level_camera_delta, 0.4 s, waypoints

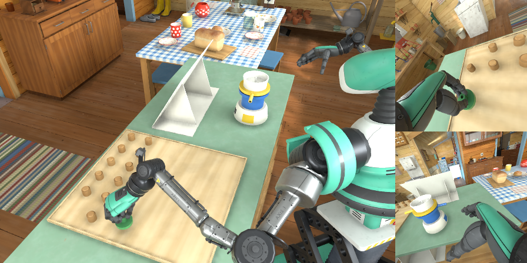R 506 656 1274, -57 65 -50, -68 -4 73, 96, tips 15 -12 123, 21 106 124, 4 106 125, -13 107 122, -28 104 102. L -232 796 575, 0 100 0, 97 0 26, 8, tips 15 -32 124, 24 -54 126, 6 -56 125, -10 -41 57, -22 -41 52. Base. Camera 858, 0 63 78, 100 0 0

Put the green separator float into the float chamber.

R500500500t500500500 L501491500500500500492t501485495i498508497m500508496r499499499l500499499 B500500500
